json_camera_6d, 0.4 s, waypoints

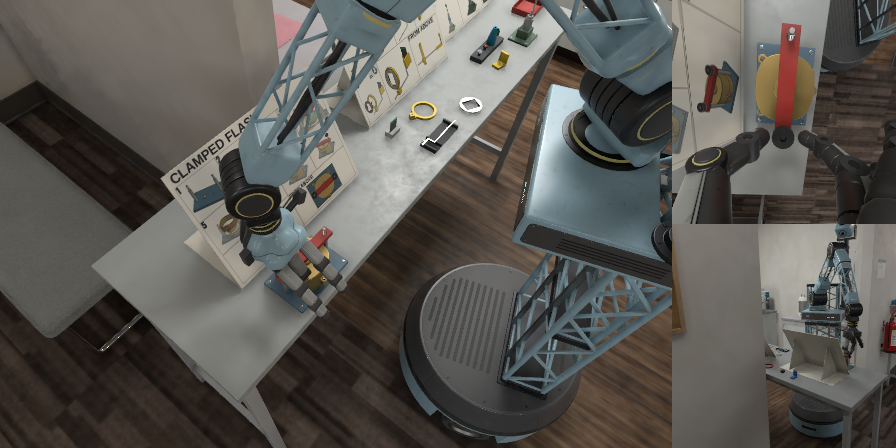R -104 88 918, 8 53 84, 80 47 -37, 38, tips 0 -32 176, 30 125 157, 0 29 179, -30 125 157. Base. Camera 924, 0 -56 -83
{"arm": {"position": [-0.104, 0.088, 0.918], "rotation": [0.596, -0.704, 0.385, 0.799, 0.473, -0.371], "gripper": 0.038, "thumb": [0.000, -0.032, 0.176], "index": [0.030, 0.125, 0.157], "middle": [0.000, 0.029, 0.179], "ring": [-0.030, 0.125, 0.157]}, "base": [0.000, 0.000, 0.000]}

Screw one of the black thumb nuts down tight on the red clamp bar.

{"arm": {"position": [-0.105, 0.087, 0.918], "rotation": [0.017, -0.859, 0.512, 0.996, -0.030, -0.083], "gripper": 0.026, "thumb": [0.000, -0.025, 0.176], "index": [0.030, 0.124, 0.157], "middle": [0.000, 0.023, 0.177], "ring": [-0.030, 0.125, 0.157]}, "base": [0.000, 0.000, 0.000]}
